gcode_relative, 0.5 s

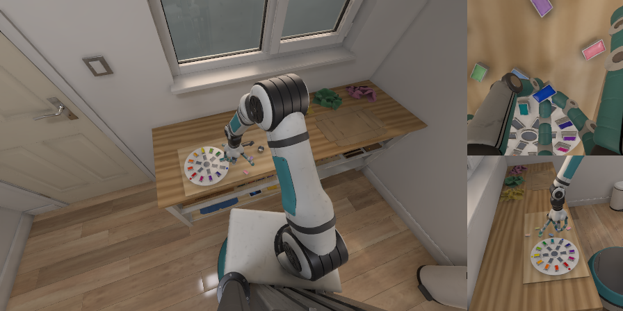R 506 235 67, 0 0 -100, -84 54 0, 20, tips 0 -18 147, 106 -34 135, 10 14 147, -11 15 146, -109 -35 133. Camera 12 195 886, 54 5 -84, 9 -100 0

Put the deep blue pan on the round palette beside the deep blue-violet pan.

G91 G1 X-28.9 Y52.0 Z-6.0 A0.2 B0.0 C19.2 S16.8
